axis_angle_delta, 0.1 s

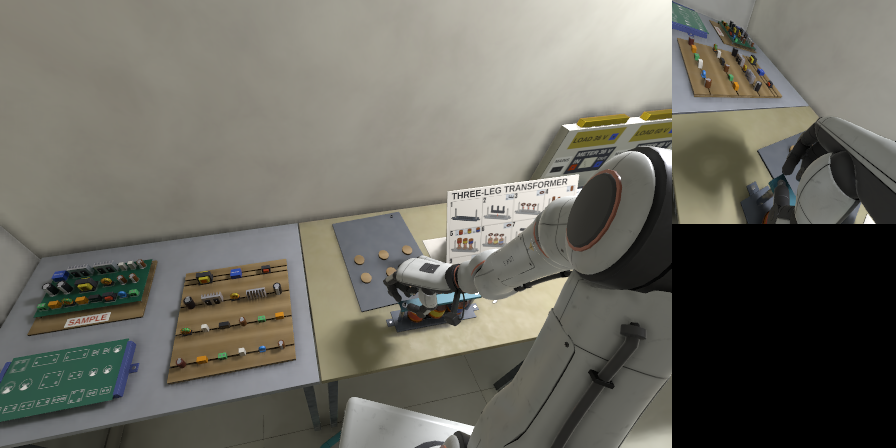R 461 80 98, -4 7 -100, 51 86 4, 7, tips 24 46 155, 25 87 157, 9 62 105, -14 58 92, -31 56 84. Base. Camera 19 174 859, 67 15 -73, 22 -98 0

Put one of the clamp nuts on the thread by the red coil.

position: 0.1 0.0 0.7; gripper: 0.7; thumb: 0.0 0.0 0.0; index: 0.0 0.0 0.0; middle: 0.0 0.0 0.1; ring: 0.0 -0.1 0.2; little: 0.1 0.0 0.0
base: 0.0 0.0 0.0
